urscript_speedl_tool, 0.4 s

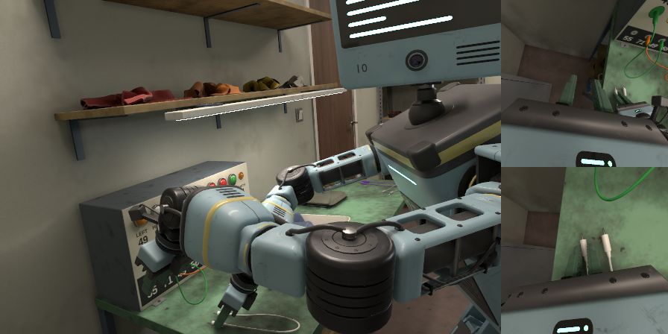R -132 542 791, -53 83 14, 27 1 96, 11. L -227 350 652, -47 82 31, 56 0 83, 30. Base. Camera 560, -2 20 98, 99 10 0

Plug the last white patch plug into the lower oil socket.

speedl(in_tool([0.011, 0.000, -0.017, 0.00, 0.00, 0.00]), a=5) # right
rq_move(254) # right
speedl(in_tool([-0.006, -0.002, 0.001, 0.02, -0.05, -0.04]), a=5) # left
rq_move(186) # left
set_base([0.000, 0.000, 0.000])
